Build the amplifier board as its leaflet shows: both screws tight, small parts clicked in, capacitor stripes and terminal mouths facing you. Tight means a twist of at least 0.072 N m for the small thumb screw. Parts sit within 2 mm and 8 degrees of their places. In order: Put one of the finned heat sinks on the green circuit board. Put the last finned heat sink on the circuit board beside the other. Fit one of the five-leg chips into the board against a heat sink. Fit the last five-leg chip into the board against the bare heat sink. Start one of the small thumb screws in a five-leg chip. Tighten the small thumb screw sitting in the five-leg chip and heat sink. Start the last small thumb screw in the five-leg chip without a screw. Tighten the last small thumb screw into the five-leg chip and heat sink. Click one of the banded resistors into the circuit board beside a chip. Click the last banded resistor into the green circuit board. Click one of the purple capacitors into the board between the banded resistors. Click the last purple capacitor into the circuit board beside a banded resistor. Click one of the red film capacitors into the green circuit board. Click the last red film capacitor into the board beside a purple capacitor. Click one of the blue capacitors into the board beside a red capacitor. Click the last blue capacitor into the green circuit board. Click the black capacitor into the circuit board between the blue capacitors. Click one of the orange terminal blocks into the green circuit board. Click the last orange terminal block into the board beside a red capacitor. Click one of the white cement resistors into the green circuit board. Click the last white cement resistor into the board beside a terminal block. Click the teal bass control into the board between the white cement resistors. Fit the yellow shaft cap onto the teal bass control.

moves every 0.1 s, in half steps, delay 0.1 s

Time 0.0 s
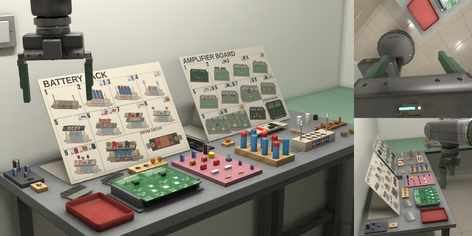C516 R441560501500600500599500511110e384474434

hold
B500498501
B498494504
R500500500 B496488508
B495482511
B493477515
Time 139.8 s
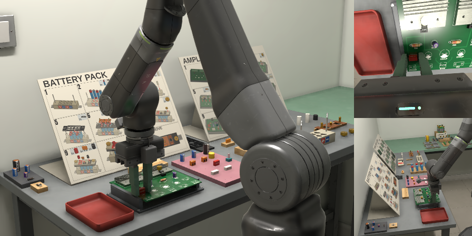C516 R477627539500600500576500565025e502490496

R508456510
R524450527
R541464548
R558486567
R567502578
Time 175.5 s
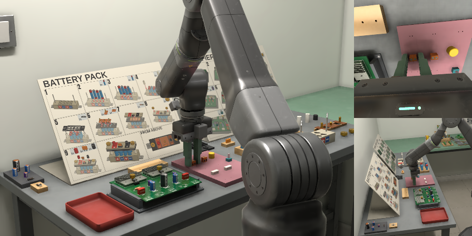C516 R509631598500600500576500565022e517507532

hold
hold
R501494497
R501480497
R500464496
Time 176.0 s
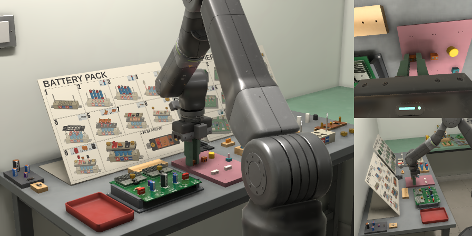C516 R509631598500600500576500565014e517507532

R495446489
R489432474
R480442447
R471460425
R464480413
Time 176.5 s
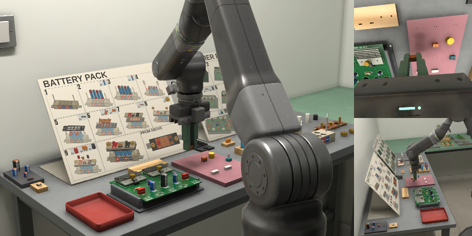C516 R505617590500600501576500565014e518496519

R463492409
R463498409
R462498408
R462498408
R464500407
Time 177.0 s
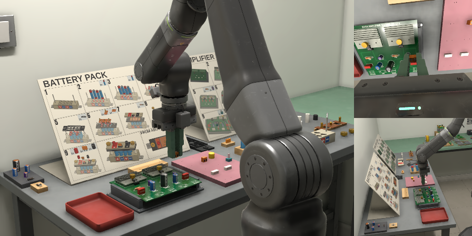C516 R496615567500600501576499565014e515489506

R464500409
R463498409
R463500409
R464508413
R473526435
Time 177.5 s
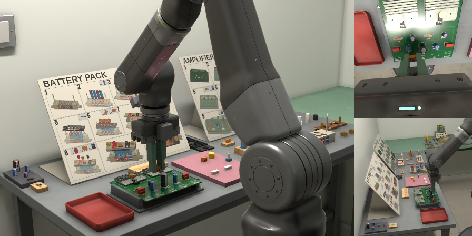C516 R485615542500600501576499565014e513484492

R483542459
R492542482
R500530494
R502516499
hold
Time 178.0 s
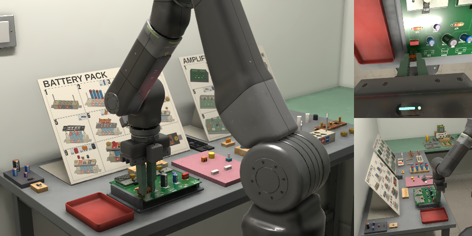C516 R481624532500600500576500565014e506486491

hold
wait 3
R503498501
hold
hold
R500500500
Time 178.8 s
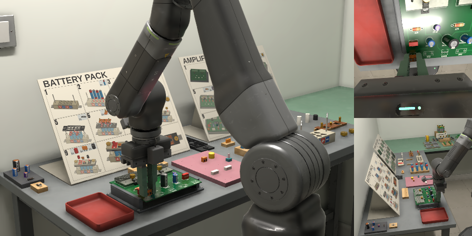C516 R481625533500600500576500565014e505487492

hold
hold
R501500497
R501502497
R500506500
R500508500
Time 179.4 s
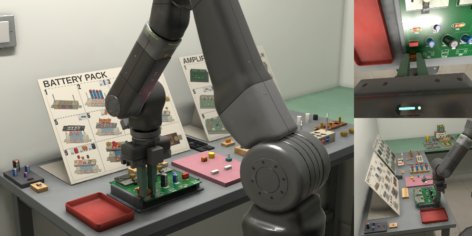C516 R481625533500600500576500565014e505487492

R502508499
R501510497
R501514497
R501518497
R502508499
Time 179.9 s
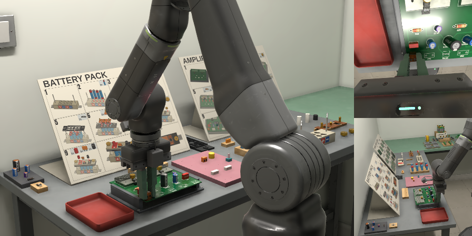C516 R481627533500600501576500565014e504488493

R502500499
R502498499
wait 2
R502498499500500500510
R502498499500500500508
hold
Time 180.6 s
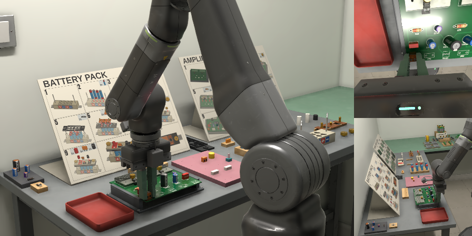C516 R481627533500600500576500565014e504488493

hold
hold
hold
R501490497
R501472497
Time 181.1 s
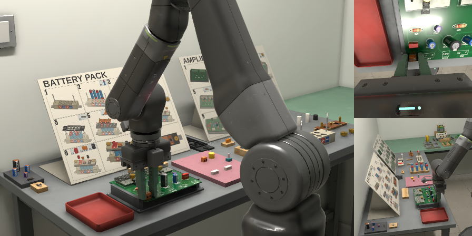C516 R481627533500600500576500565022e504488493

R506456508
R514446524
R526456548
R537478574
R545496588
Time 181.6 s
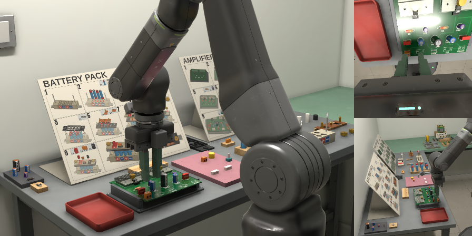C516 R485616541500600500576500565022e513484493

R547502593
R547502593
R548502590
R548502590
R546502591
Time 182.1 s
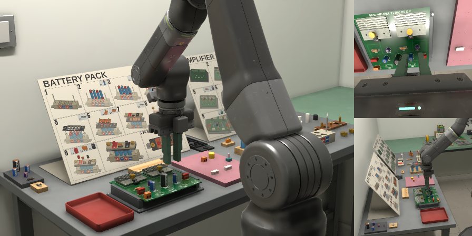C516 R497616564500600500576500565022e516488505

R546502591
R546500591
R548502590
R548506590
R542518580
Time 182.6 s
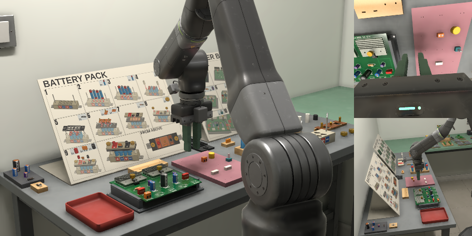C516 R510617590500600500576500565022e520497521

R533534564
R522540543
R509536518
R501524502
R501510497
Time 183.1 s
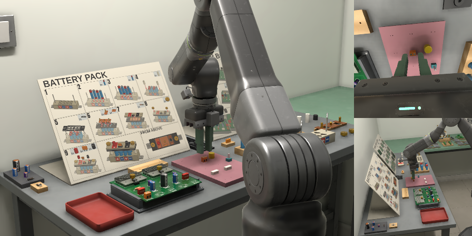C516 R517626605500600500576500565022e522508534

R501500497
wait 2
R499498498
hold
R498498496
hold
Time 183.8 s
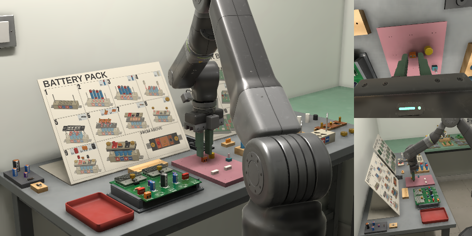C516 R517627605500600500576500565022e522508535

hold
hold
R501506497
R501516497
R501518497
R501514497
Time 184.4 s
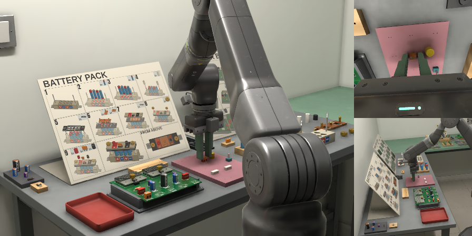C516 R517630605500600500576500565022e522509535

R499508498
hold
hold
R501498497500500500485
hold
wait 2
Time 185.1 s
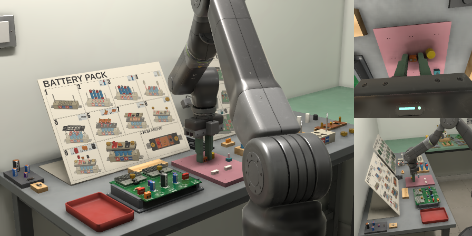C516 R517631605500600500576500565022e522510537

hold
hold
R501494497
R501478497
R500462494
R495450472
